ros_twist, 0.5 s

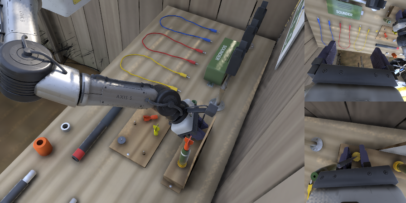R 679 -267 56, 67 23 -71, 33 -94 0, 24. L 583 14 368, 0 0 -100, 0 -100 0, 94. Base. Camera 718 -657 676, -28 53 -80, 87 50 2

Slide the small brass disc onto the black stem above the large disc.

right_twist: {linear: {x: -0.006, y: -0.003, z: 0.004}, angular: {x: 0.00, y: 0.00, z: 0.00}}
right_gripper: {position: 0.035}
left_twist: {linear: {x: 0.000, y: 0.000, z: 0.000}, angular: {x: 0.00, y: 0.00, z: 0.00}}
left_gripper: {position: 0.094}
cmd_vel: {linear: {x: 0.000, y: 0.000}, angular: {z: 0.000}}
